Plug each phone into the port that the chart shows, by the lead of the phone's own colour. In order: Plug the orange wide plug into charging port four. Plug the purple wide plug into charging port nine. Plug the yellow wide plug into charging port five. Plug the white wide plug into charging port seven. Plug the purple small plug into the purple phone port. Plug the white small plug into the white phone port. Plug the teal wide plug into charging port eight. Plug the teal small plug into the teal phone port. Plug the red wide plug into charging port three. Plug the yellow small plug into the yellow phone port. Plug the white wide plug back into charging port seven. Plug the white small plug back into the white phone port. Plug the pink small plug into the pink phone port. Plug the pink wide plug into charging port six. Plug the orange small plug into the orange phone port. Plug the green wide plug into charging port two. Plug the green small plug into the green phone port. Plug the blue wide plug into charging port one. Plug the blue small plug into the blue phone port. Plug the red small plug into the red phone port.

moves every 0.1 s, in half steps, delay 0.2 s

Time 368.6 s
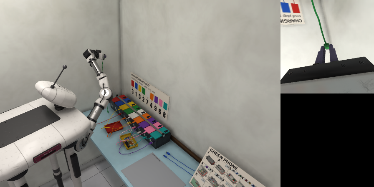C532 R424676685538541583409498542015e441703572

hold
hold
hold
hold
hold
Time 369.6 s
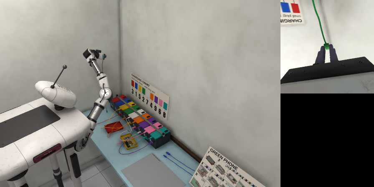C532 R424676685538540583409499542015e441703572

hold
hold
hold
hold
hold
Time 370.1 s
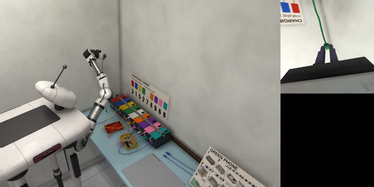C532 R424676685538540583409499542015e441703572

hold
hold
hold
hold
hold
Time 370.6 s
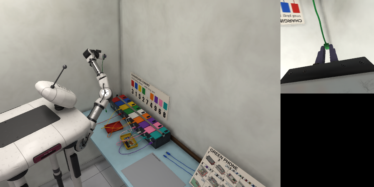C532 R424676685538540583409499542015e441703572

hold
hold
hold
hold
hold
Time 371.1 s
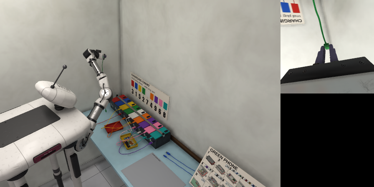C532 R424676685538540583409499542015e441703572

hold
hold
hold
R498502501
R490512508498506501500
R479528511494514501500e465516533
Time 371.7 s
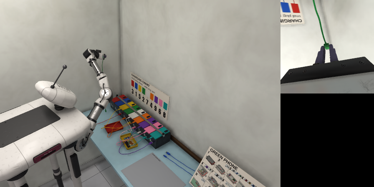C532 R424676685538540583409499542015e441703572

R466544506491518502500e461532544
R458560494491518504500e470546546
R451574472490516506500e490548535
R443588453488514507500
R440596442486512509500
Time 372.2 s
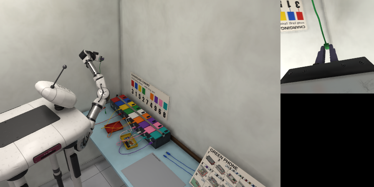C532 R418685686546546577414499551015e434709580

R437600439485510511500e508526510
R437600439485510513500e506524510
R441602438483512512500e499530514
R446606442483512512500e502522509
R457614446485512513500e511504497
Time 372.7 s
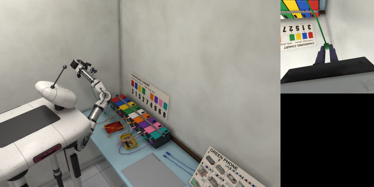C532 R403709672549557566420499560015e436718584

R477618451485512513500e523502489
R498624456485512513500e530504485
R515626464487514513500e537512484
R529624472489514512500e541516483
R536624478489512512500e542534488
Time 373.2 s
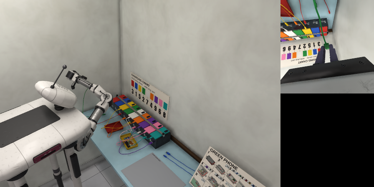C532 R394738659549569553427499568015e440722583

R541622483489512512500e539526485
R545612494491510510500e534526486
R548598505494508509500e534536488
R552588517494506507500e531546491
R557582526495504505500e527544492
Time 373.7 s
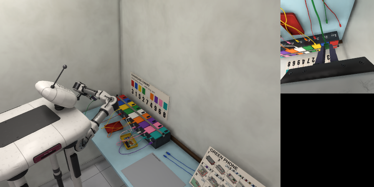C532 R404769655548578541435499576015e450727579

R558578531497502503500e522542493
R558576533499502504500e523542491
R560574533497502503500e518544494
R561574535497502503500e515552496
R559574535497502503500e511558498
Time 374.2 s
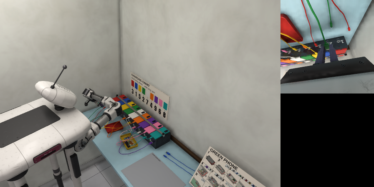C532 R418790661546581536438499579015e457739577

R557572535499502504500e509548496
R550556531500502502500
R545540527
R537526525
R532518522
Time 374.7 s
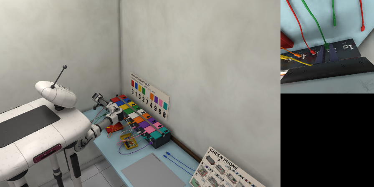C532 R433808670544584533440500580015e459751577

R519508515
R507502506
hold
hold
hold
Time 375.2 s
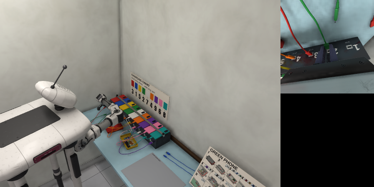C532 R440812675544583533440500580015e459754577

hold
hold
hold
hold
hold
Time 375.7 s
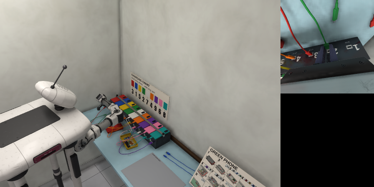C532 R440812675544583533440500580015e459754577

hold
hold
hold
hold
hold
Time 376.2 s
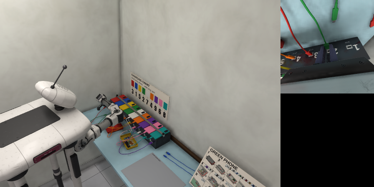C532 R440812675544583533440500580015e459754577

hold
hold
hold
hold
R503500503
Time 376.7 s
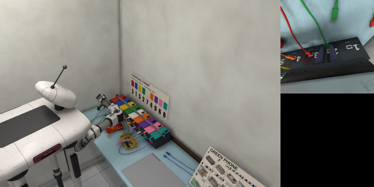C532 R440812675544583533440500580015e459754577

R506500508500502500500
R508500510
R506500510
R506500508
R507500506
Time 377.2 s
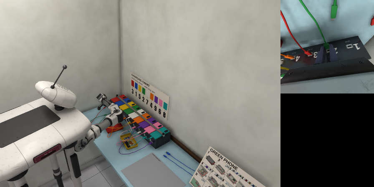C532 R441812676544584533441500581015e458754578

R509500506
R509500506
R512500509e497492503
R516500512e495494503
R519500513
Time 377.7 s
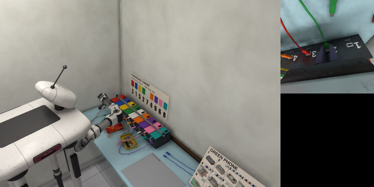C532 R443812678544584533441499581015e458755578

R519500513
hold
hold
R505500505
R500500500
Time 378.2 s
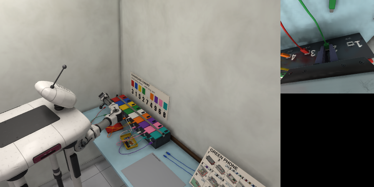C532 R444812679543585532441500581015e457754579

hold
hold
R502500500500500500515
R502500500500500500512
hold
hold
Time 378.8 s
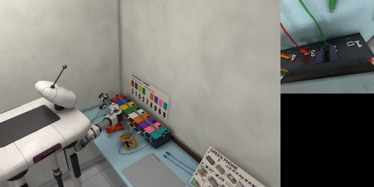C532 R444812679544584533441499581015e458754578

hold
hold
R496498499
R493486496
R483474492498500500496
